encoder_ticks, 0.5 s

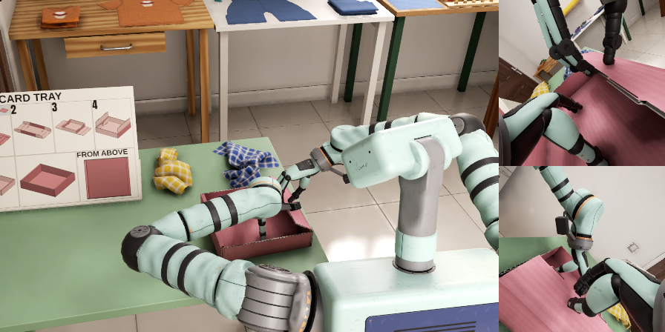R joints 128 31 -121 73 -146 -47 -86, 562 104 87, -4 34 -94, -11 93 34, 14, tips 12 23 104, 17 49 105, 4 51 106. L joints 72 64 -54 122 75 -103 117, 550 177 14, 3 -7 -100, -98 -19 -2, 81, tips 13 10 103, 18 -87 105, 3 -91 105. Torso joints 124. Base. Camera -542 397 972, 81 -15 -57, -16 -99 3
3503,2398,668,2874,389,1516,1073,14,12,23,104,17,49,105,4,51,106,2863,2772,1434,3438,2899,874,3375,81,13,10,103,18,-87,105,3,-91,105,124,0,0,2048

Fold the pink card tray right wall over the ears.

3493,2385,672,2865,389,1524,1065,4,13,33,102,17,49,105,4,51,106,2859,2769,1434,3421,2916,888,3360,81,13,10,104,18,-89,104,3,-84,107,123,0,0,2048
